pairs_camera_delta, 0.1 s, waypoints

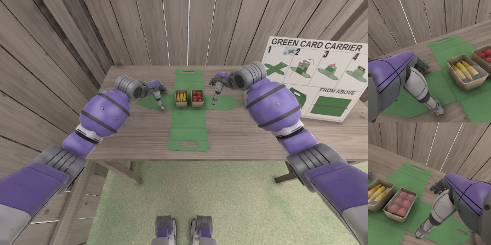R 132 -140 614, -27 47 84, 4 -86 50, 96, tips 15 -13 123, 21 106 124, 4 106 125, -13 107 122. L -102 -120 653, 35 46 82, 0 87 -49, 96, tips 15 12 123, 21 -106 124, 4 -106 126, -13 -107 121. Base. Head 0 57. Camera 1307, 0 -55 -84

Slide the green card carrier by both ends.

R: position x=+13 y=+7 z=+12 rotation rx=+1.0 ry=-2.6 rz=+2.0 thumb thumb_x=+0 thumb_y=+0 thumb_z=+0 index index_x=+0 index_y=+0 index_z=+0 middle middle_x=+0 middle_y=+0 middle_z=+0 ring ring_x=+0 ring_y=+0 ring_z=+0 | L: position x=+0 y=+0 z=+0 thumb thumb_x=+0 thumb_y=+0 thumb_z=+0 index index_x=+0 index_y=+0 index_z=+0 middle middle_x=+0 middle_y=+1 middle_z=+0 ring ring_x=+0 ring_y=+1 ring_z=+0 | base forward=+0 left=+0 turn_left=+0.0
